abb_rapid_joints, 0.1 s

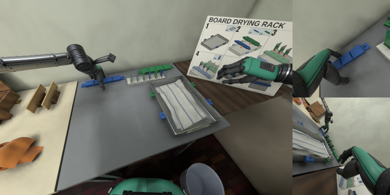R joints 56 91 -46 102 162 -44 -98, 552 -315 106, 47 39 -79, 28 78 56, 20, tips 15 29 125, 23 64 125, 7 64 125, -10 40 66, -22 39 59. L joints 122 55 -114 104 59 -65 78, 623 254 17, -1 0 -100, -94 -33 1, 84, tips 15 -5 124, 23 -102 126, 6 -106 125, -10 -40 66, -22 -39 60. Torso joints 125. Base. Head 1 32. Camera 214 2 371, 65 2 -76, 2 -100 -1
T_ROB_R: MoveAbsJ [56.4,91.2,-46.4,101.9,161.8,-44.0,-97.6], vmax, fine, tool0;
T_ROB_R: g_MoveTo 19.9;
T_ROB_R: Set_thumb [15.0,29.3,124.5];
T_ROB_R: Set_index [23.5,64.1,125.3];
T_ROB_R: Set_middle [6.6,64.1,125.4];
T_ROB_R: Set_ring [-9.8,40.4,66.2];
T_ROB_R: Set_little [-21.7,39.2,59.4];
T_ROB_L: MoveAbsJ [122.4,55.1,-114.2,104.0,59.2,-65.3,78.0], vmax, fine, tool0;
T_ROB_L: g_MoveTo 83.8;
T_ROB_L: Set_thumb [14.8,-5.3,124.4];
T_ROB_L: Set_index [23.3,-101.8,125.5];
T_ROB_L: Set_middle [6.4,-106.2,125.4];
T_ROB_L: Set_ring [-10.1,-40.5,66.0];
T_ROB_L: Set_little [-21.6,-38.9,59.7];
Set_torso [124.6];
Set_base [0.0,0.0,0.0];
Set_head [1.4,32.4];

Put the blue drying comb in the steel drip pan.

T_ROB_R: g_MoveTo 19.8;
T_ROB_R: Set_thumb [15.1,29.6,124.5];
T_ROB_R: Set_index [23.5,64.2,125.3];
T_ROB_R: Set_middle [6.5,63.5,125.3];
T_ROB_R: Set_ring [-9.8,40.4,65.8];
T_ROB_R: Set_little [-21.5,39.2,59.6];
T_ROB_L: MoveAbsJ [121.9,54.2,-113.8,101.5,59.8,-64.5,76.7], vmax, fine, tool0;
T_ROB_L: g_MoveTo 72.3;
T_ROB_L: Set_thumb [14.8,-18.0,124.4];
T_ROB_L: Set_index [23.6,-105.5,124.0];
T_ROB_L: Set_middle [6.3,-106.8,124.7];
T_ROB_L: Set_ring [-10.2,-40.6,65.7];
T_ROB_L: Set_little [-21.4,-38.9,59.7];
